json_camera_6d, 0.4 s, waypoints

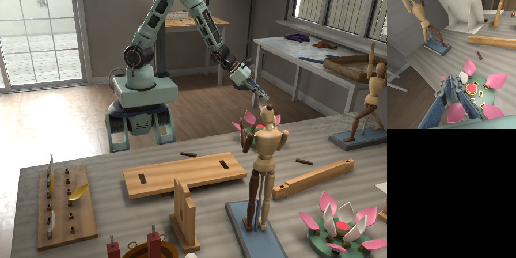R 321 -143 1580, 72 68 11, -31 47 -83, 5. Base. Camera 790, 2 -89 -46
{"arm": {"position": [0.321, -0.143, 1.580], "rotation": [0.618, -0.561, -0.550, -0.313, 0.466, -0.827], "gripper": 0.005}, "base": [0.000, 0.000, 0.000]}

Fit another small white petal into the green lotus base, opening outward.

{"arm": {"position": [0.322, -0.100, 1.602], "rotation": [0.615, -0.565, -0.551, -0.305, 0.474, -0.826], "gripper": 0.000}, "base": [0.000, 0.000, 0.000]}
